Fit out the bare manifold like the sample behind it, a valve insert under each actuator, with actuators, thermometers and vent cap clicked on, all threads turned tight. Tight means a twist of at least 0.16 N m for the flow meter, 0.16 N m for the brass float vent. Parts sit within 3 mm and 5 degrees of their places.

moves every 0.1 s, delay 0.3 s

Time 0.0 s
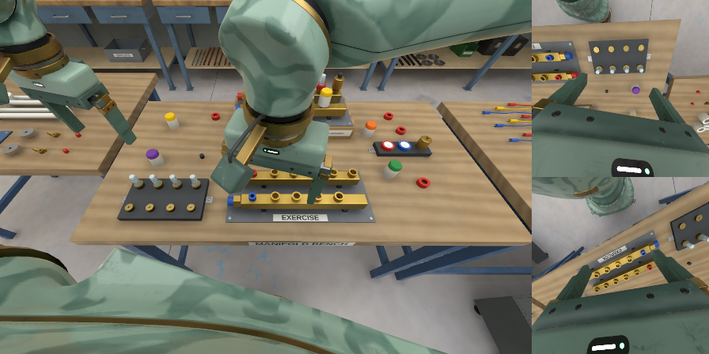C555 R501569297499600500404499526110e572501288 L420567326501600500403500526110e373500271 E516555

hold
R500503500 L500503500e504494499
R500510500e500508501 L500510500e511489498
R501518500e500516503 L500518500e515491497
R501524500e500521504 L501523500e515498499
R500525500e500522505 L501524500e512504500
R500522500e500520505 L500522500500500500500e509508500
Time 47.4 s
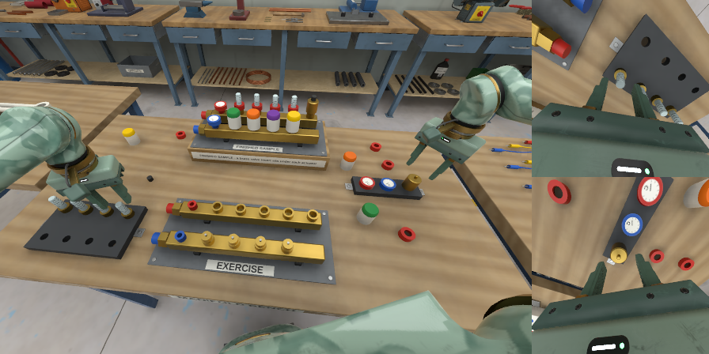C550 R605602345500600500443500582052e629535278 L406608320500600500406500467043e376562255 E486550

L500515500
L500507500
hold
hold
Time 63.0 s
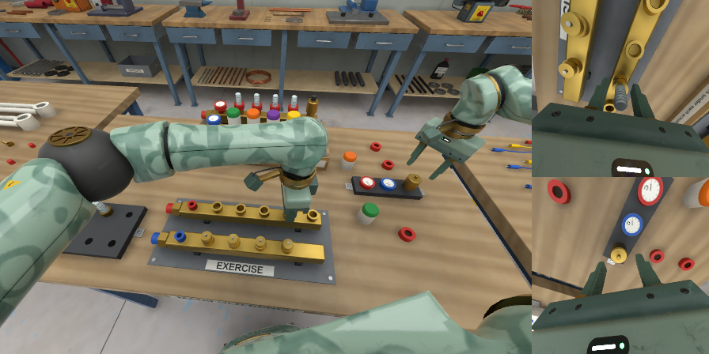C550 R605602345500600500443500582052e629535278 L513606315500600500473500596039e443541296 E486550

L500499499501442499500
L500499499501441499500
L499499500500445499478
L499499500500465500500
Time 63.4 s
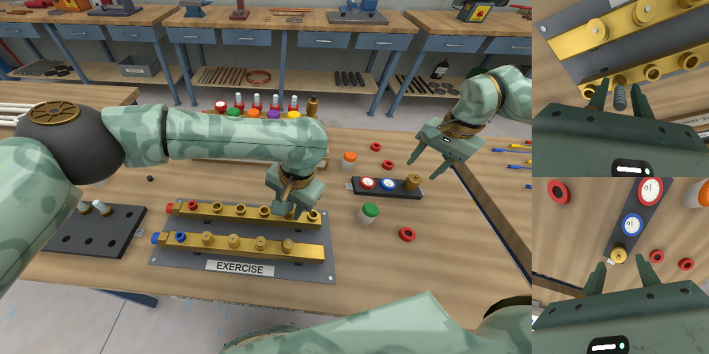C550 R605601345500600500443500582052e629535278 L513606315500600500409500542039e445533296 E486550

L500499500500487500500
hold
L498499500500504500500
L498499500500525501500
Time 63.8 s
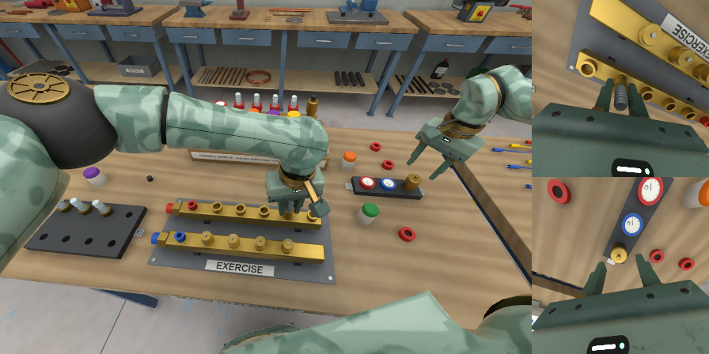C550 R604602345500600500443500582052e629535278 L513606315500600500402500481026e446529296 E486550

L499499500500547501500
L499499500499557501500
L499499500499559501500
L499499500499560501500
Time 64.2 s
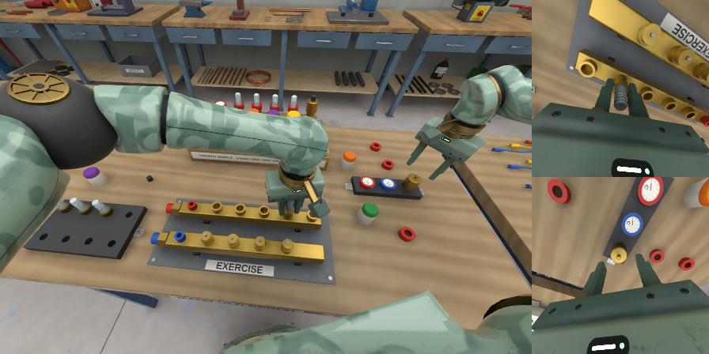C550 R604602345500600500443500582052e629535278 L513606315500600500400500503026e445532296 E486550

L499499500499560501500
L499499500499559501500
L500499500500559501500e499520498
L500499499500559501500
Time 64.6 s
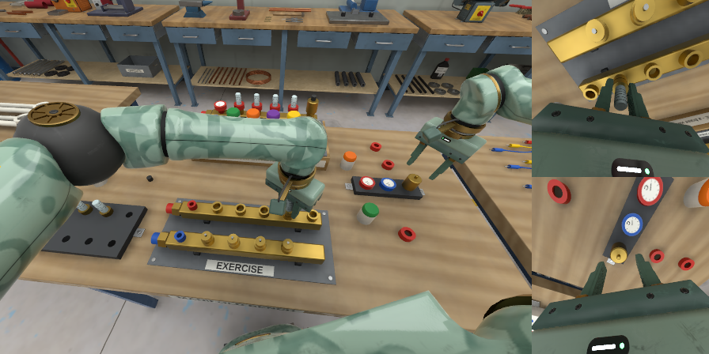C550 R605601345500600500443500582052e629535278 L513606315501600500438501578026e443540296 E486550

L500499499499559501500
L500499499499559501500
L500499499499559501500
L500499499499559501500
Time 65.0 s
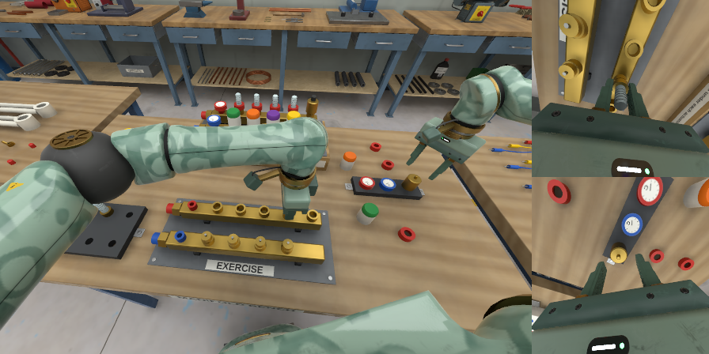C550 R605602345500600500443500582052e629535278 L513606315500600500519500598026e443548296 E486550

L500499499499560501500
L500499499499559501500e504517496
L500499499499559502500
L501499499499559502500
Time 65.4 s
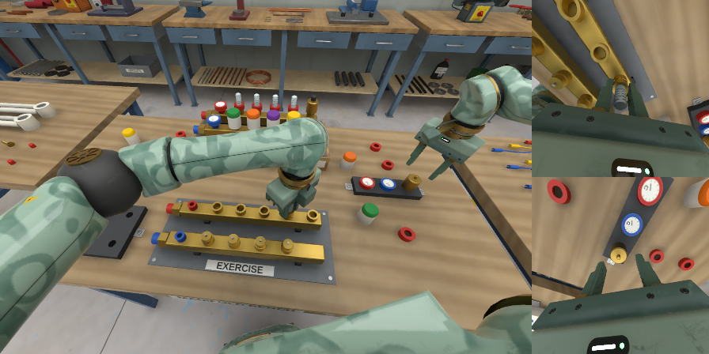C550 R605602345500600500443500582052e629535278 L513606315501600500587499549026e443554294 E486550

L501499499499559501500
L501499499499560501500
L501499499500560501500e506515494
L501499499500559501500
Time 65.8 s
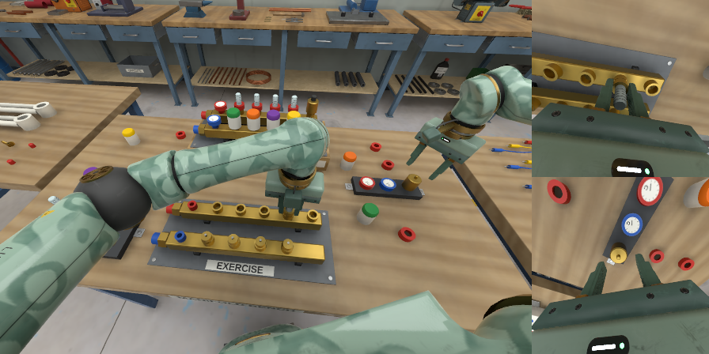C550 R605602345500600500443500582052e629535278 L513606315500600500593500464026e445561292 E486550

L501498499500555501500
L501498499500535501500
hold
L501498500500502500500
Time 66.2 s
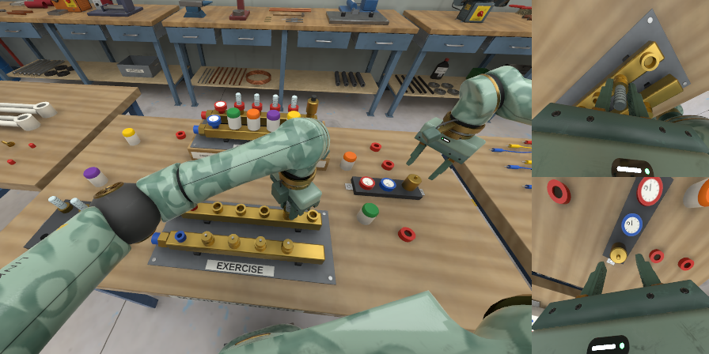C550 R605602345500600500443500582052e629535278 L513607315500600500543500410026e446566290 E486550

hold
hold
L501498499500499500513
hold
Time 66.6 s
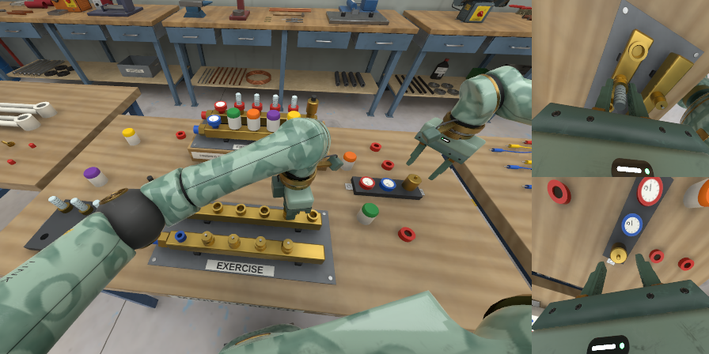C550 R605602345500600500443500582052e629535278 L513607315500600500512500401026e447568290 E486550

hold
L499500500
L499500500500496500500
L499500500500476500500e498498502
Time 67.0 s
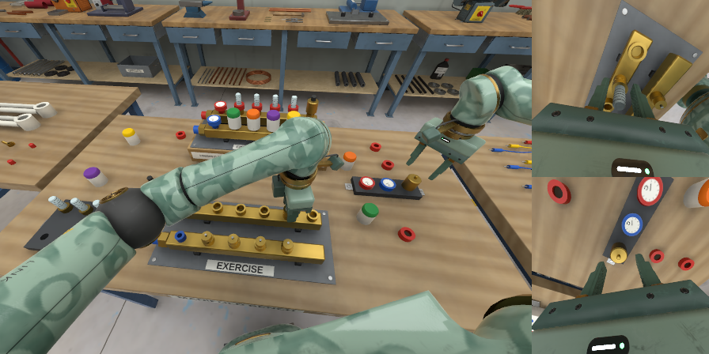C550 R605602345500600500443500582052e629535278 L513606315500600500513500401039e447567290 E486550

L500500499501454499500
L500500499501443499500
L499499500501441499500
L499500500501441499500e496485505
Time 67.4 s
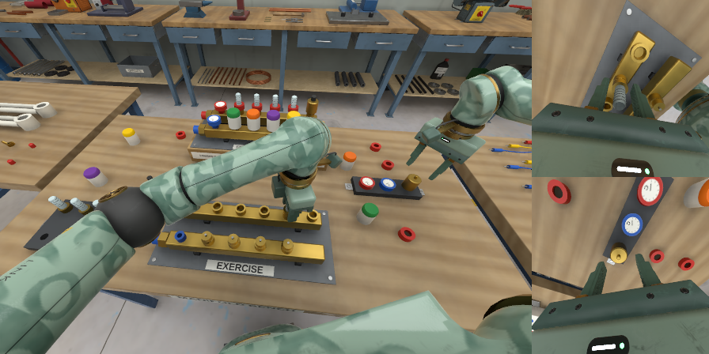C550 R605602345500600500443500582052e629535278 L513606315500600499536500407039e446565291 E486550

L500500499501441499500
L500499499500440499500
L499499499500440499500e498487504
L499499500501441499500
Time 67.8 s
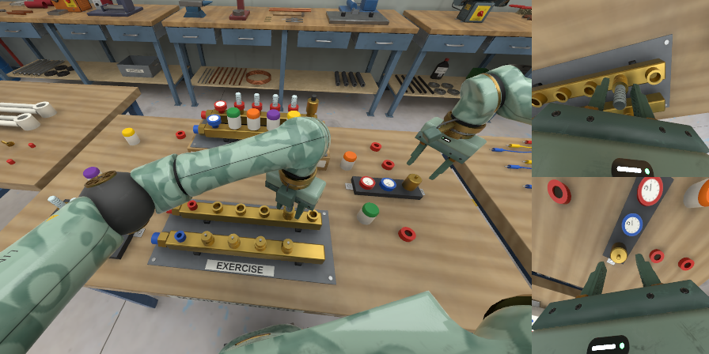C550 R605602345500600500443500582052e629535278 L513606315500600500594500467039e444559293 E486550

L500500500501441499500
L500500499500441499500
L499499499500441500500
L499499500501441500500
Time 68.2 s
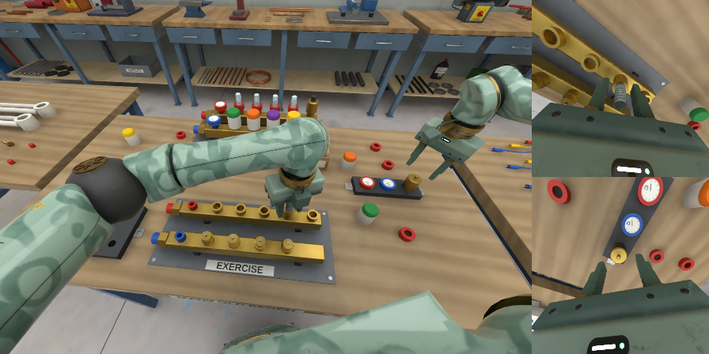C550 R605602345500600500443500582052e629535278 L513606315500600500586500551039e443553295 E486550

L500499500501440499500
L500500499501441499500e500487501
L500499499501441499500
L499499500501441499500
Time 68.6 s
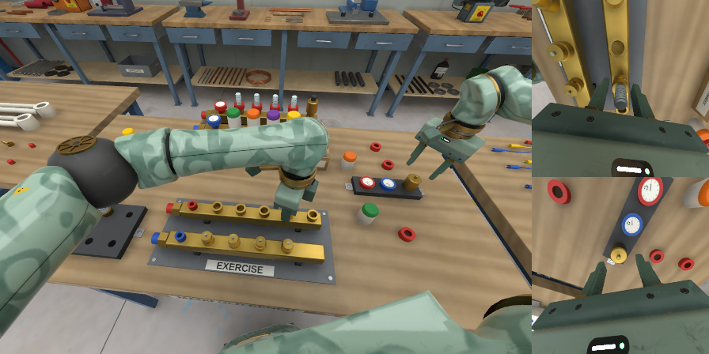C550 R605602345500600500443500582052e629535278 L513606315500600500527500596039e443547296 E486550

L499499500501440499500
L500500500500440499500
L500500499500441499500
L499499500501441499500
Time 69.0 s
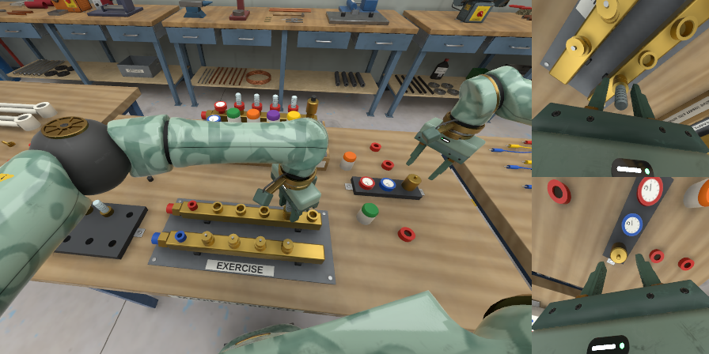C550 R605602345500600500443500582052e629535278 L513606315500600500443500582039e443540296 E486550

L499499499501445500478
L500499499501465500500
hold
L498499500500498500500
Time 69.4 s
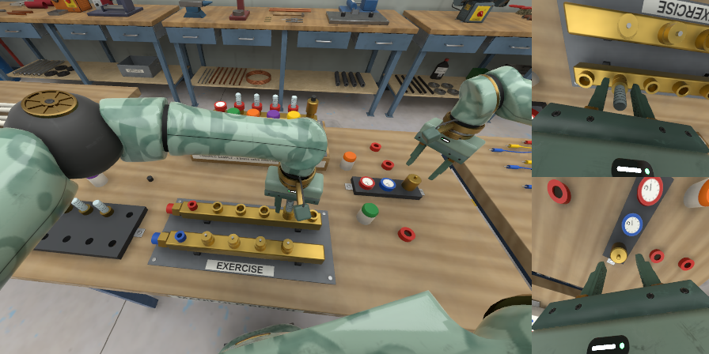C550 R605602345500600500443500582052e629535278 L513607316500600500400500498036e446531296 E486550

L498499500500504500500
L498499500500525500500
L499499500499547501500
L499499500499558501500
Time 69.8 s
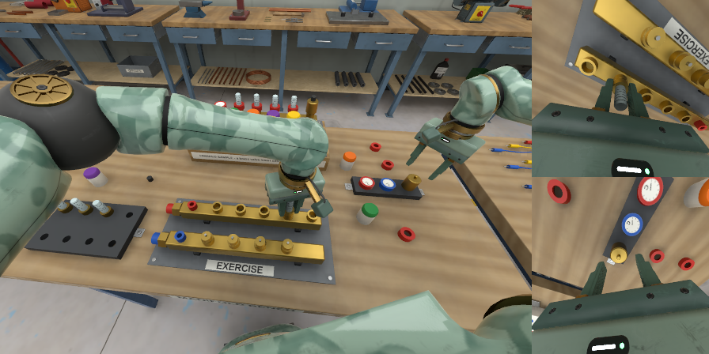C550 R604602345500600500443500582052e629535278 L513606315500600500403500478026e446530296 E486550

L499499500499560501500
L499499500499559501500
L499499500499560501500
L499499500499560501500
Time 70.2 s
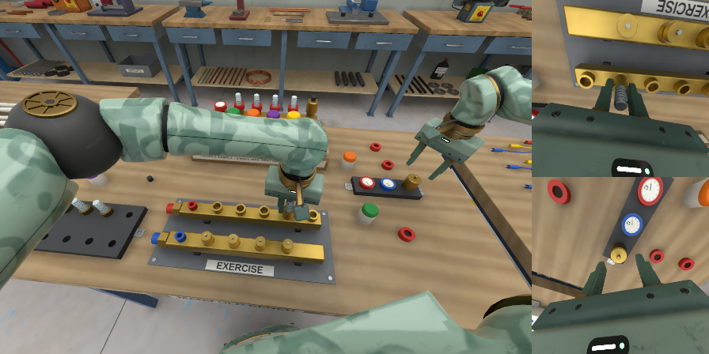C550 R605602345500600500443500582052e629535278 L513607315501600500409500542026e444537296 E486550

L500499500499559501500
L500499499499559501500
L500499499499559501500e500519498
L500499499499559501500
